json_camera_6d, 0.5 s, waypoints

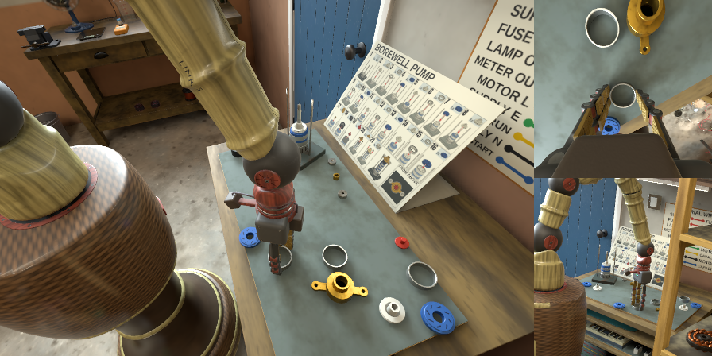R 29 167 559, 8 69 72, -25 71 -66, 52. Base. Camera 555, -8 -69 -72
{"arm": {"position": [0.029, 0.167, 0.559], "rotation": [0.965, 0.127, -0.228, -0.249, 0.710, -0.658], "gripper": 0.052}, "base": [0.000, 0.000, 0.000]}

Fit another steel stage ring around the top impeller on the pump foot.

{"arm": {"position": [0.037, 0.021, 0.539], "rotation": [0.965, 0.125, -0.230, -0.249, 0.711, -0.657], "gripper": 0.049}, "base": [0.000, 0.000, 0.000]}
